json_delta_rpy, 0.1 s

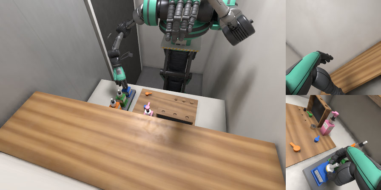R 390 -318 125, 0 5 -100, 87 49 3, 20, tips 15 29 124, 24 65 125, 6 62 124, -10 40 64, -22 40 55. L 582 2 625, 50 0 -87, -87 0 -50, 96, tips 15 12 123, 21 -106 124, 4 -106 125, -13 -107 122, -28 -104 102. Base. Camera 980 46 855, -57 -23 -78, -28 96 -8

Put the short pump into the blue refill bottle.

{"right": {"position": {"x": 0.1, "y": 0.9, "z": 12.6}, "grip": 0.22, "thumb": {"thumb_x": -0.2, "thumb_y": -1.6, "thumb_z": 0.0}, "index": {"index_x": -0.3, "index_y": 1.6, "index_z": 0.1}, "middle": {"middle_x": -0.2, "middle_y": 3.0, "middle_z": 0.5}, "ring": {"ring_x": 0.1, "ring_y": 0.0, "ring_z": 1.1}}}
